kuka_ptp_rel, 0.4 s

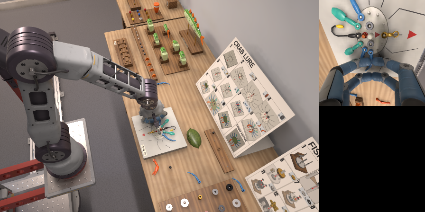R joints 0 7 130 18 36 166, 734 42 24, 14 18 -97, -99 1 -14, 1, tips 18 -9 131, 18 9 131, -18 6 130, -18 -6 129. Torso joints 242. Camera 577 -514 929, 18 55 -82, 95 -30 1

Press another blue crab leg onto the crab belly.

PTP_REL {A1 -0.14, A2 0.46, A3 0.20, A4 0.25, A5 -0.66, A6 -0.18}
GRIP(0.0)
